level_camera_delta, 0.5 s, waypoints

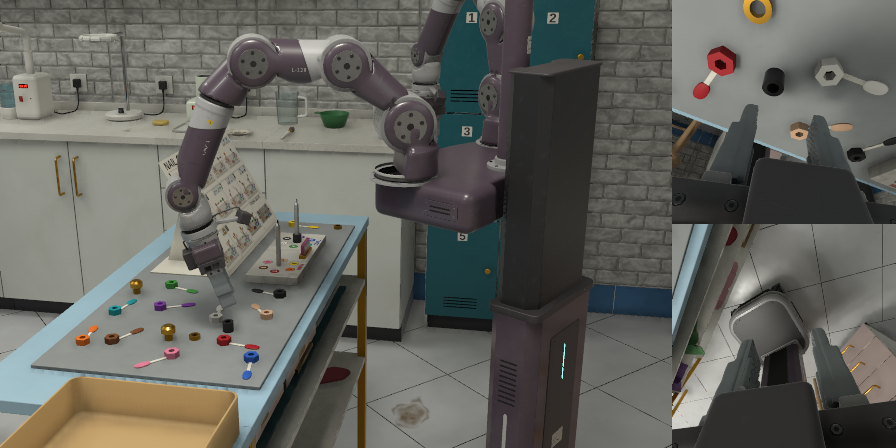R 223 452 2067, 0 100 1, 87 0 49, 48. L -218 620 1471, 30 95 6, -19 -1 98, 45. Base. Camera 698, 0 31 95, 100 1 0

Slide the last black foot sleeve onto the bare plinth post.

R500500501 L494515484499490501500 B500500500
